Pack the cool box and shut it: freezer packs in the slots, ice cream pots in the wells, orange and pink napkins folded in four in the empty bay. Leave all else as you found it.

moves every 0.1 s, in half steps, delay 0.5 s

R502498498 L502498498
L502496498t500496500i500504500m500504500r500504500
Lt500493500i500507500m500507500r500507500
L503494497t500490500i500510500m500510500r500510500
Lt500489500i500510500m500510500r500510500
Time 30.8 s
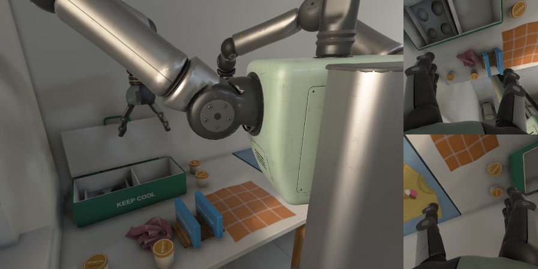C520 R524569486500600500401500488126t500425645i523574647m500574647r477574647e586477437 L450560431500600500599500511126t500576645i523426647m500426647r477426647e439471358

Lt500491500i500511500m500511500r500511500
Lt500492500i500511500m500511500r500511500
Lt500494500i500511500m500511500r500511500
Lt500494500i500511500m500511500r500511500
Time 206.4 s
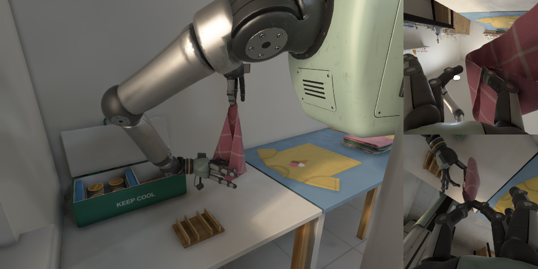C520 R526544454498600499535501594000t500495646i523578645m500508648r477578645e597442430 L524604442599508506494500600028t500524645i523401633m500478647r477397629e453530381

Lt500495500m500505500
Lt500495500m500505500
Lt500495500m500505500
Lt500495500m500505500
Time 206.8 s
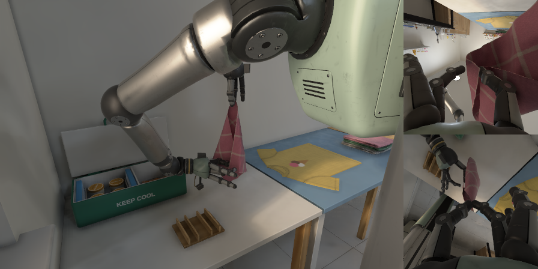C520 R526544454498600499535501594000t500495646i523578645m500508648r477578645e597442430 L524604442599508507493500600019t500519645i523401633m500482647r477397629e453530381

Lt500495500m500505500
Lt500495500m500505500
Lt500495500m500505500
Lt500494499m500506499
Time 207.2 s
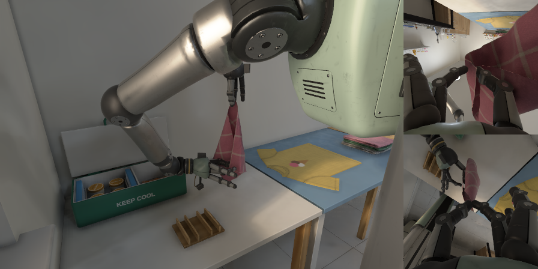C520 R526544454498600499535501594000t500495646i523578645m500508648r477578645e597442430 L524604442599508507493500600008t500514645i523401633m500488647r477397629e453530381

Lt500493499m500508499
Lt500494498m500508497
Lt500488494i500499499m500518491r500505504
Lt500482491i500502501m500527485r500506505
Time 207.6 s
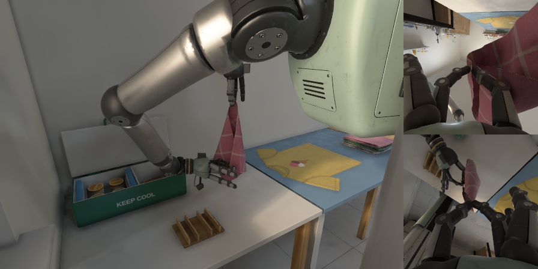C520 R526544454498600499535501594000t500495646i523578645m500508648r477578645e597442430 L524604442599508507493500600000t500510645i523401633m500492647r477397629e453530381

Lt500481490i500505504m500530483r500506505
Li500505504r500506505
Lt500480490i500503502m500527484r500506505
Li500502501r500507505
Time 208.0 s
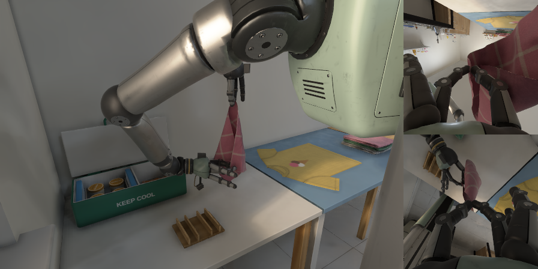C520 R526544454498600499535501594000t500495646i523578645m500508648r477578645e597442430 L524604442599508507493500600000t500508647i523401633m500492649r477397629e453530381

Li500502501r500507504
Li500504502r500506504
Li500505503r500506504
Li500506503r500507504
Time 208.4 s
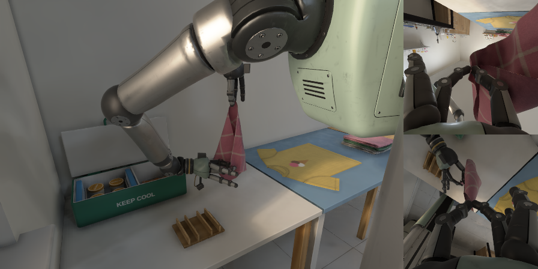C520 R526544454498600499535501594000t500495646i523578645m500508648r477578645e597442430 L524604442599508507493500600000t500508646i523408638m500494648r477404634e453530381

Li500505503r500503502
Li500504502r500501500
Li500504502r500501500
Lr500501500
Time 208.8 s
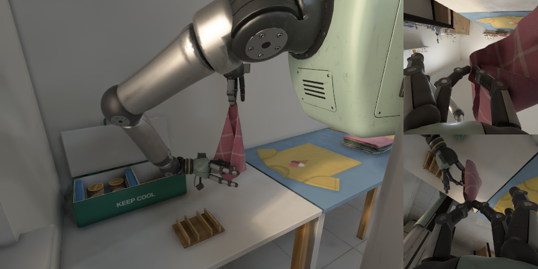C520 R526544454498600499535501594000t500495646i523578645m500508648r477578645e597442430 L524604442599508507493500600000t500508646i523411640m500494648r477412640e453530381

Lr500503501
Li500502501r500504501
Lr500504502
R505500503500508500500 L498496502499500506500
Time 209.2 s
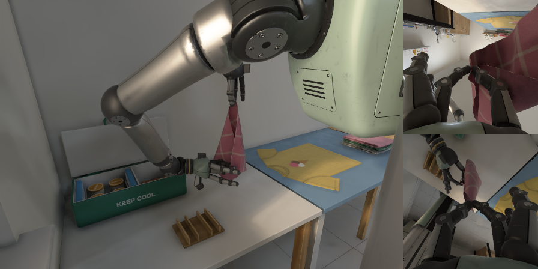C520 R526544454498600499535501594000t500495646i523578645m500508648r477578645e597442430 L524604442599508507493500600000t500508646i523417643m500494648r477416643e453530381

R513502515500524500500 L491490506497498516500i500501500
R521506527500538498500 L485486511493498521500
R526508532500546498500 L483486515493498523500i500501500
R527508536500552498500 L482486517492496527500
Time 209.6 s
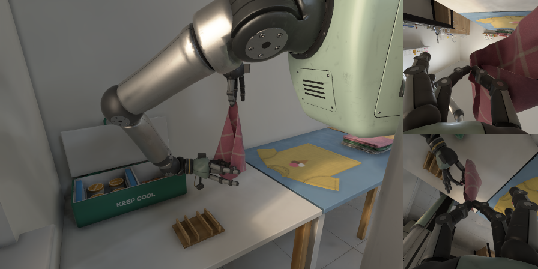C520 R526544454498600499535501594000t500495646i523578645m500508648r477578645e597442430 L524604442599508507493500600000t500508646i523420645m500494648r477421644e453530381

R527508536500554498500 L480484518492494529500
R527510534502552498500 L476480517491494531500
R527514534502552498500 L476476517491496531500
R531518537502554498500 L476474517489496530500
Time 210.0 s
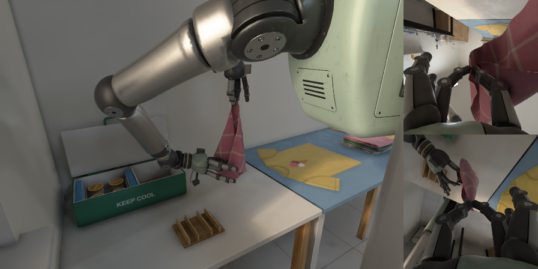C520 R528545458499600499554501584000t500495646i523578645m500508648r477578645e598443432 L522603444598520507492503600000t500508646i523422645m500494648r477422645e450524382

R531522535502552498500 L475472519489494530500m500528484
R531520537502552498500 L477468520491492531500
R531520535502554498500 L479466520493492531500e494458509
R530524533502554498500 L479466522493494531500e501456515
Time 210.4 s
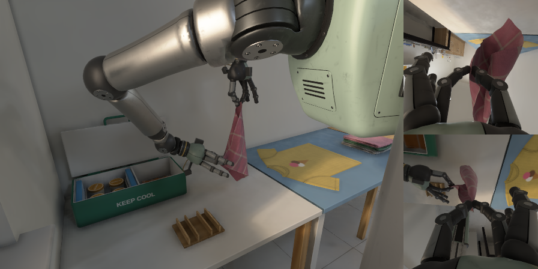C520 R534548467500600500582500557000t500495646i523578645m500508648r477578645e601448436 L516600448591541509487507599000t500508646i523422645m500494648r477422645e446514381

R526526532502552498500 L481466522491494531500
R524530532504552499500 L481464522492492529500
R524530532504552499500 L482464525494492529500
R524530530504552499500 L484462525493492531500
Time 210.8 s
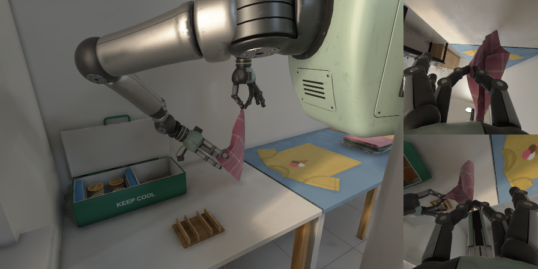C520 R540553476501600501598499519000t500496645i523578645m500509648r477578645e604453441 L510594453578561510479510597000t500508646i523422645m500494648r477422645e443504381

R522528529504552499500 L488462526493490531500
R518528528504552499500 L492464529493490531500
R513526525504552499500 L496466530496490530500
R511528525504552499500 L498466528496490528500
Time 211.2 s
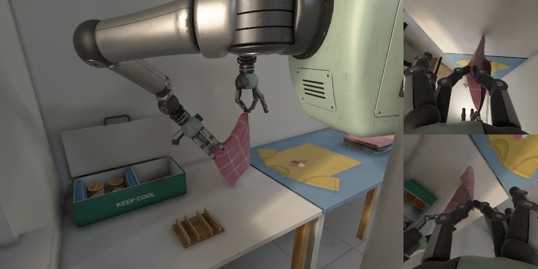C520 R545559483503600501598498479000t500496645i523578645m500510648r477578645e606460445 L505587458562578511471510595000t500508646i523422645m500494648r477422645e443495384

R511526525504552501500 L497470524497492526500
R510524521504548501500 L499476522497494524500
R509520516504540501500 L500478518498494520500
R506512511504528501500 L501482513497494516500
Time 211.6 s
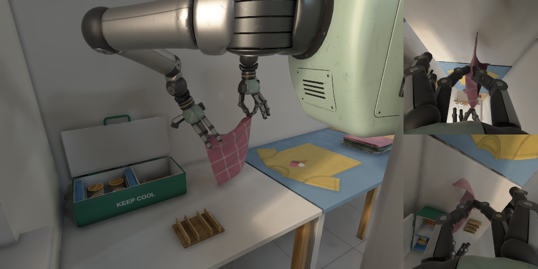C520 R549566490504600502581498442000t500497645i523578645m500509648r477578645e606468448 L502580464541590510463507593000t500508646i523422645m500494648r477422645e446488390

R505504503502514500500 L501490504
hold
hold
hold
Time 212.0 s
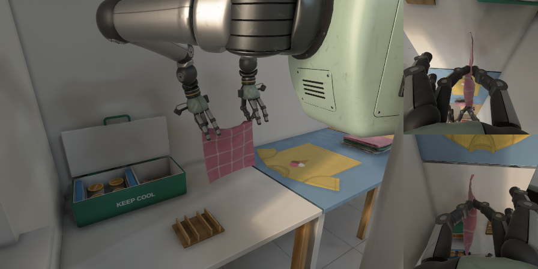C520 R551572496506600503554499416000t500497645i523578645m500509648r477578645e603476448 L501575470524597510457502590000t500508646i523422645m500494648r477422645e451482398

L502498498
hold
hold
hold
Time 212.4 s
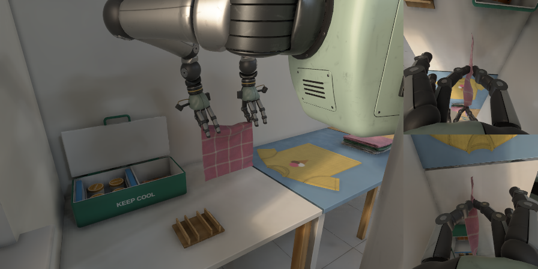C520 R551573498506600503545500411000t500497645i523578645m500509648r477578645e602479448 L500573471519598509454501589000t500508646i523422645m500494648r477422645e454480402

R503498495500500500500
hold
hold
hold
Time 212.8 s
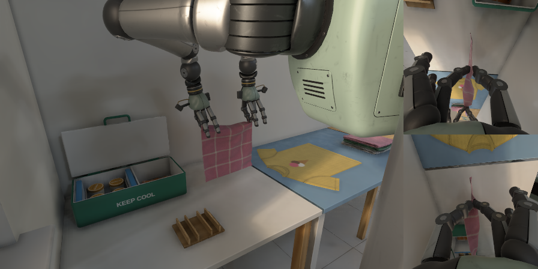C520 R551573498506600503546500411000t500496645i523578645m500509648r477578645e602479448 L500573472519598509455501589000t500508646i523422645m500494648r477422645e454480402

hold
hold
hold
hold
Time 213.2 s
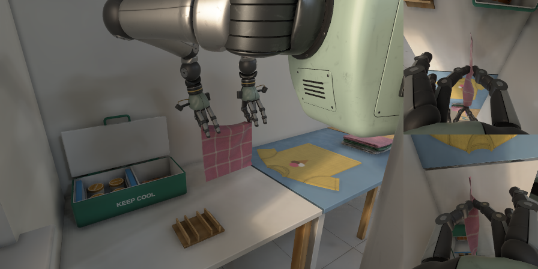C520 R551573497506600503546500411000t500497645i523578645m500509648r477578645e602479448 L500573471519598509455501589000t500508646i523422645m500494648r477422645e454480402

R505498497
hold
hold
hold
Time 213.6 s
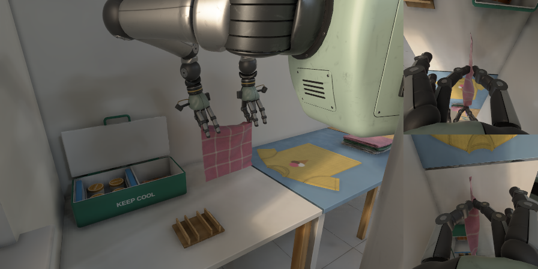C520 R551573497506600503546500411000t500497645i523578645m500509648r477578645e602479448 L500573472519598509455501589000t500508646i523422645m500494648r477422645e454480402

hold
hold
hold
hold
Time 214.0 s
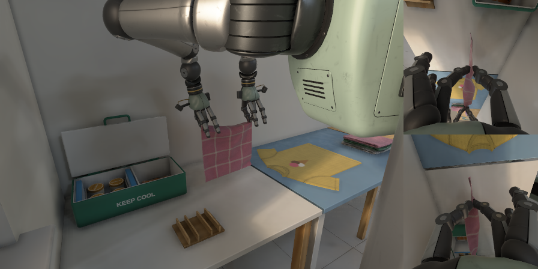C520 R551573498506600503546500411000t500496645i523578645m500509648r477578645e602479448 L500573472519598509455501589000t500508646i523422645m500494648r477422645e454480402

hold
hold
R513510478 L510510480e498498498
R525524458 L521524459
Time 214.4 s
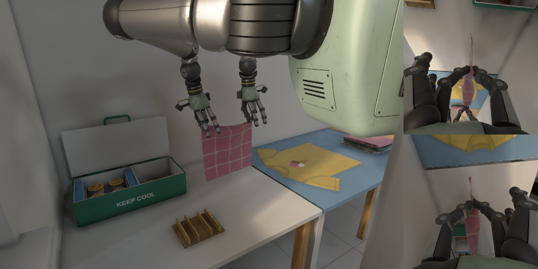C520 R551573497506600503546500411000t500496645i523578645m500509648r477578645e602479448 L500573471519598509455501589000t500508646i523422645m500494648r477422645e454480402

R534534446 L530532445
R538538439 L534536438
R539542433 L533542431
R537544432 L533542431
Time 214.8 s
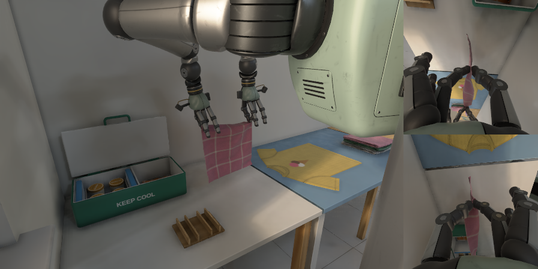C520 R551573497506600503546500411000t500497645i523578645m500509648r477578645e602479448 L500573471519598509455501589000t500508646i523422645m500494648r477422645e454480402

R537544434 L533544433
R537544434 L533544433
R536546436 L532544435e497524495
R534546438 L532546437e502526500
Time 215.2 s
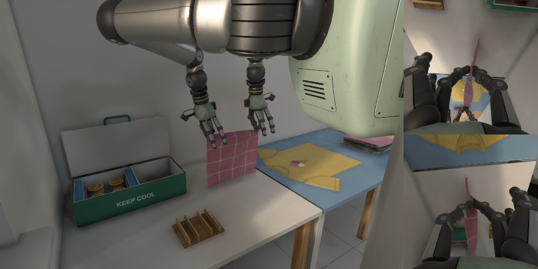C520 R558581485506600504546501411000t500497645i523578645m500509648r477578645e614480453 L506581459518598509454500589000t500508646i523422645m500494648r477422645e451483398

R534548438 L534548438e502528502
R534550438e516528503 L532550437e503532503
R534550438 L532550437e503534503
R533548440 L532548437e505536503
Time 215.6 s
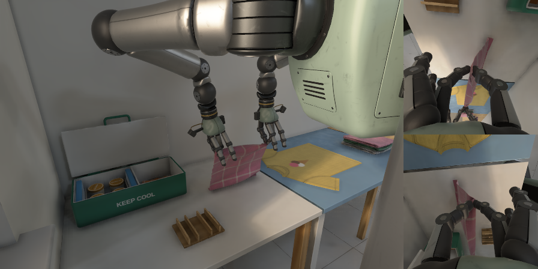C520 R565591471506600504546501411000t500497645i523578645m500509648r477578645e624484456 L513592445518598509454500589000t500508646i523422645m500494648r477422645e449489395

R534552436498500500500 L532550437e507540504
R533548440 L531546441e507540504
R527538452 L527538452e509532506
R517526467 L518526465
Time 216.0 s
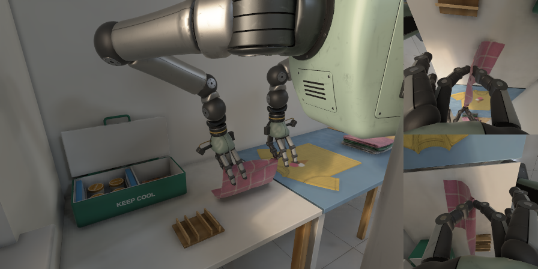C520 R572602458506600504546501411000t500497645i523578645m500509648r477578645e630490457 L520603432518598509454500589000t500508646i523422645m500494648r477422645e449495395

R512514480 L510512480
hold
hold
hold
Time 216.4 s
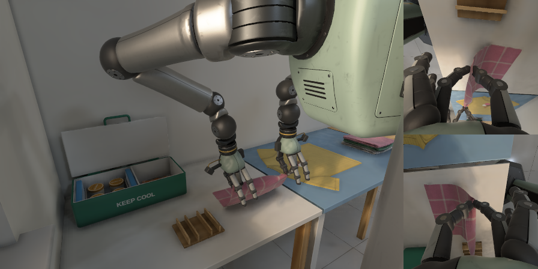C520 R579614445506600503546500411000t500497645i523578645m500509648r477578645e632498457 L526614419518598509454501589000t500508646i523422645m500494648r477422645e450504396

hold
hold
hold
hold
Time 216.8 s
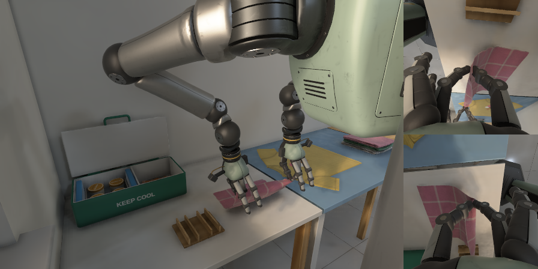C520 R580616442506600503546500411000t500496645i523578645m500509648r477578645e633501457 L528616415519598509454501589000t500508646i523422645m500494648r477422645e451507396

hold
hold
hold
hold
hold
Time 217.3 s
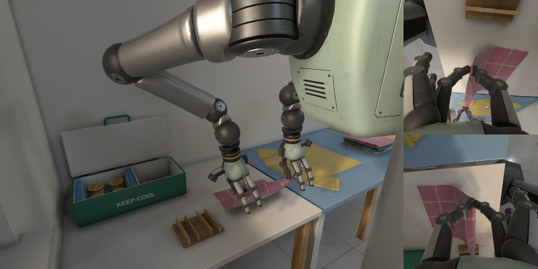C520 R580616442506600503546500411000t500497645i523578645m500509648r477578645e633501457 L528616415519598509454501589000t500508646i523422645m500494648r477422645e451507396

hold
hold
hold
hold
L502500498
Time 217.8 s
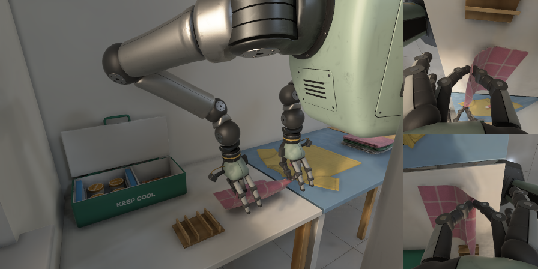C520 R580616442506600503545500411000t500496645i523578645m500509648r477578645e633501457 L528616416519598509454501589000t500508646i523422645m500494648r477422645e451507396

hold
hold
hold
hold
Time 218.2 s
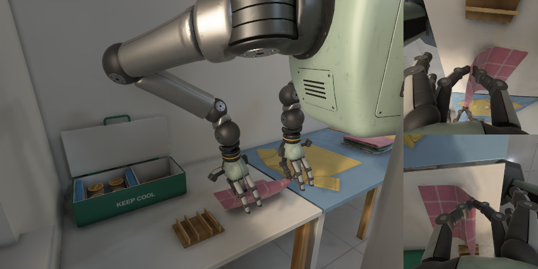C520 R580616442506600503546500411000t500497645i523578645m500509648r477578645e633501457 L528616415519598509454501589000t500508646i523422645m500494648r477422645e451507396

hold
hold
hold
hold
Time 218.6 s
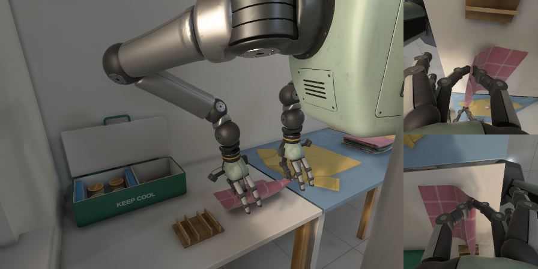C520 R580616442506600503545500411000t500496645i523578645m500509648r477578645e633501457 L528616416519598509454501589000t500508646i523422645m500494648r477422645e451507396

hold
hold
hold
hold
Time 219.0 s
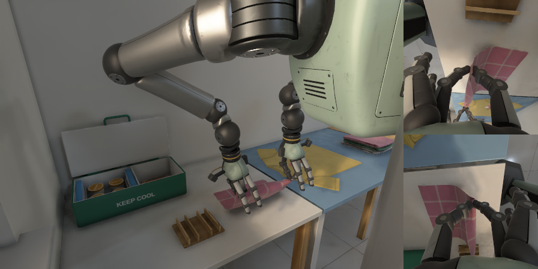C520 R580616442506600503546500411000t500496645i523578645m500509648r477578645e633501457 L528616415519598509454501589000t500508646i523422645m500494648r477422645e451507396

hold
hold
hold
hold
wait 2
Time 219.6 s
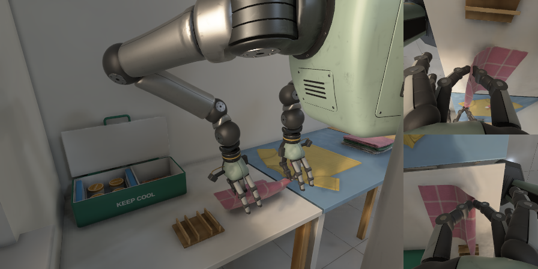C520 R580616442506600503545500411000t500496645i523578645m500509648r477578645e633501457 L528616415519598509454501589000t500508646i523422645m500494648r477422645e451507396

hold
hold
hold
hold
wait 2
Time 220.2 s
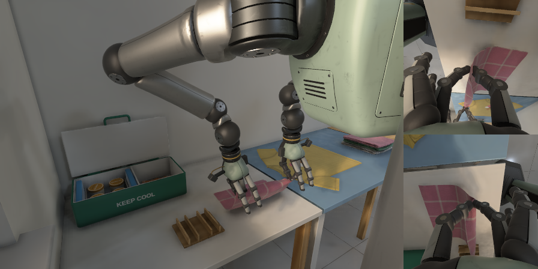C520 R580616442506600503545500411000t500496645i523578645m500509648r477578645e633501457 L528616415519598509454501589000t500508646i523422645m500494648r477422645e451507396

hold
hold
hold
hold
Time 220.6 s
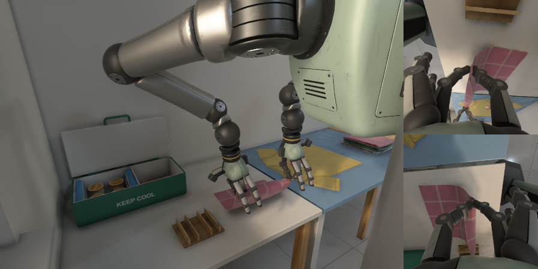C520 R580616442506600503546500411000t500496645i523578645m500509648r477578645e633501457 L528616416519598509454501589000t500508646i523422645m500494648r477422645e451507396

hold
hold
hold
hold
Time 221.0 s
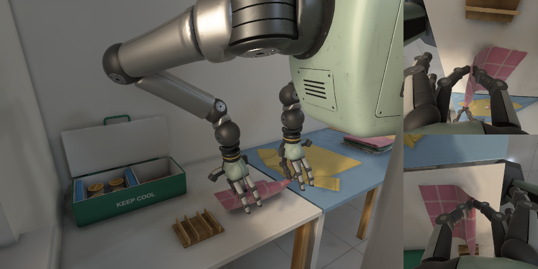C520 R580616442506600503546500411000t500497645i523578645m500509648r477578645e633501457 L528616415519598509454501589000t500508646i523422645m500494648r477422645e451507396

hold
hold
hold
hold
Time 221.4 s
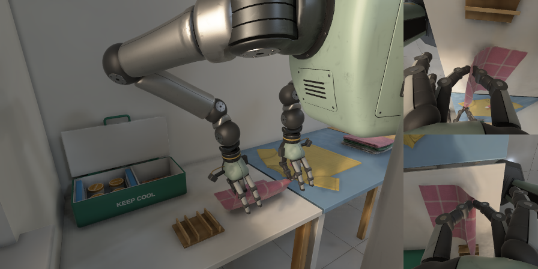C520 R580616442506600503545500411000t500496645i523578645m500509648r477578645e633501457 L528616416519598509454501589000t500508646i523422645m500494648r477422645e451507396

hold
hold
hold
hold
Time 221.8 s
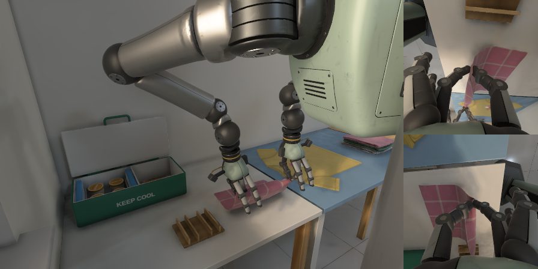C520 R580616442506600503545500411000t500496645i523578645m500509648r477578645e633501457 L528616415519598509454501589000t500508646i523422645m500494648r477422645e451507396

hold
hold
hold
hold
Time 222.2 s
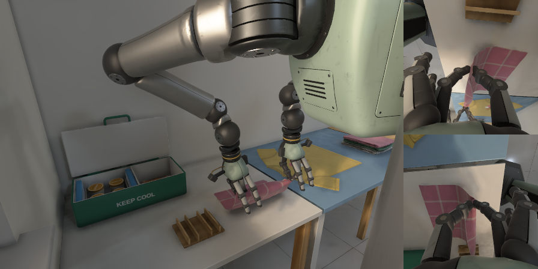C520 R580616442506600503546500411000t500496645i523578645m500509648r477578645e633501457 L528616415519598509454501589000t500508646i523422645m500494648r477422645e451507396

R496502520498502498500 L493500521498504500500
R489504543497504497500 L485504544495506497500
R482508557495506497500 L479506559491506496500
R481514561493508496500 L478508565489506496500
R481518559493506496500 L478512565489504496500
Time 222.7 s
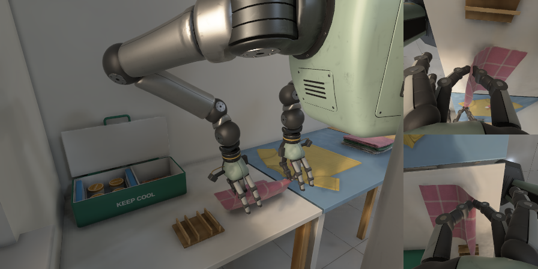C520 R580616442506600503546500411000t500497645i523578645m500509648r477578645e633501457 L528616415519598509454501589000t500508646i523422645m500494648r477422645e451507396

R482520554494502499500 L477518559491502496500e524500532
R481524551496500499500 L478524555491502496500
R479528551 L479528553493500496500
R480530545498500498500 L479532549493500496500
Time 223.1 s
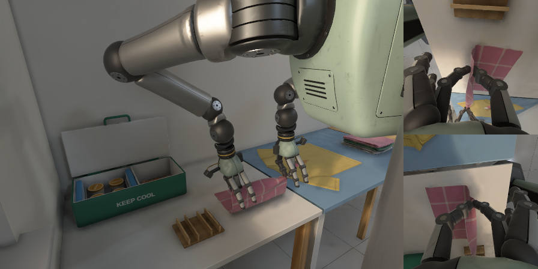C520 R578617450508600500543496410000t500496645i523578645m500509648r477578645e631501456 L525617424521598504457505590000t500508646i523422645m500494648r477422645e452505398

R481530543497500497500 L480536545495500497500
R484532535 L483534539496500499500
R487534530 L487534532
R493534525e457548470 L488534526498500500500
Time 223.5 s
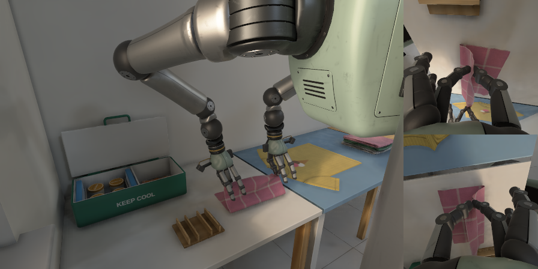C520 R573622463510599494540491409000t500496645i523578645m500509648r477578645e624505455 L520622437524597496460514591000t500508646i523422645m500494648r477422645e456505404

R493534523e453554461 L491534523
R492532519500500500500e443556451 L491532521
R495526515e440550446 L492526519
R498512508e461530463 L496514509
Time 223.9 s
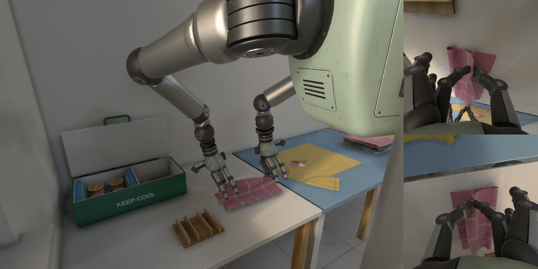C520 R568629472511599491540488409000t500496645i523578645m500509648r477578645e612512450 L515629448527596491461520590000t500508646i523422645m500494648r477422645e462510409

R502500502
hold
hold
L500498498
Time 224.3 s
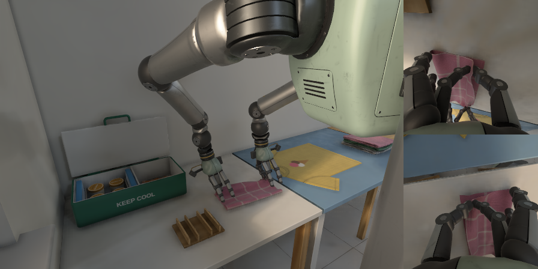C520 R566637478511599491540487409000t500496645i523578645m500509648r477578645e603522442 L513637453527596490461521590000t500508646i523422645m500494648r477422645e468515413

hold
hold
hold
hold
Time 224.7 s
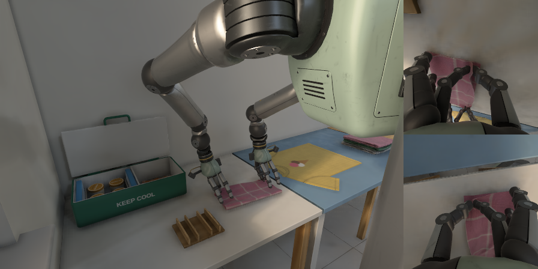C520 R565639479511599491540487409000t500496645i523578645m500509648r477578645e598526438 L512639455527596490461521590000t500508646i523422645m500494648r477422645e470516414

hold
R506496493
hold
R506496493
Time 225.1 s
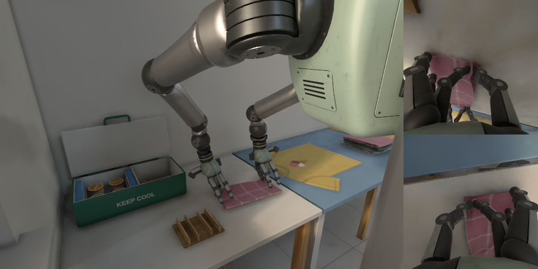C520 R565639479511599491540487409000t500497645i523578645m500509648r477578645e598526438 L512639455527596490461521590000t500508646i523422645m500494648r477422645e470516414

hold
hold
hold
hold
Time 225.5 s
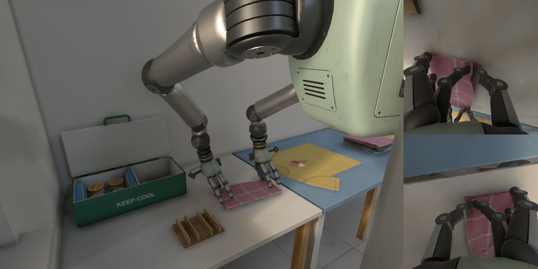C520 R565639479511599491540488409000t500496645i523578645m500509648r477578645e598526438 L512639455527596490461521590000t500508646i523422645m500494648r477422645e470516414

hold
hold
Rt500515491m500472484 Lt500482490m500527484
R505494495t500505495i500507497m500483490r500506497 L502496498t500491494i500493497m500516490r500494497
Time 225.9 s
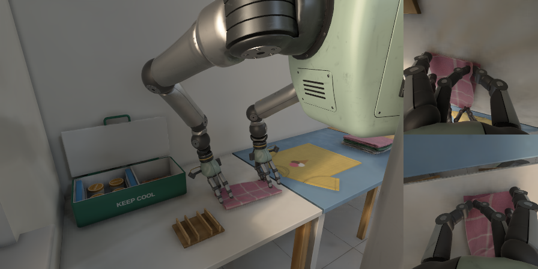C520 R565639479511599491540488409000t500496645i523578645m500509648r477578645e599525439 L512639455527596490461521590000t500508646i523422645m500494648r477422645e470516414

Rt500487500i500517491m500504497r500517490 Lt500510498i500484491m500494497r500483490
R505494497t500474500i500519489m500519498r500517490 L502494498t500522499m500478499r500482489
R505490495t500473501i500515490m500523500r500513491 L500492498t500524500i500484490m500475500
R503482495i500509493m500519501r500511491 L502484498i500488491m500480501r500488491
